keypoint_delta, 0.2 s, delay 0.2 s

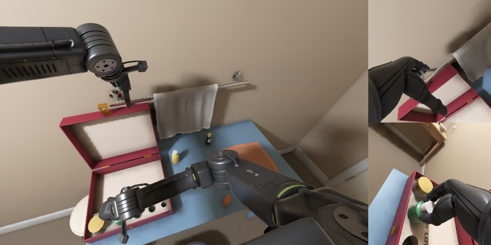R -250 629 131, -2 100 6, -100 -2 7, 24, tips 12 17 105, 20 53 105, 5 56 105, -8 36 47, -18 35 43. L -183 286 401, 0 100 0, 29 0 -96, 81, tips 13 10 103, 18 -89 104, 3 -90 105, -11 -90 102, -24 -88 86. Base. Camera 718, 0 72 70, 100 0 0

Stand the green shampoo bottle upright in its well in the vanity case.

R515472521514500497487500500t500493500i500511500m500508500r500499502l500499502 L500500500 B500500500
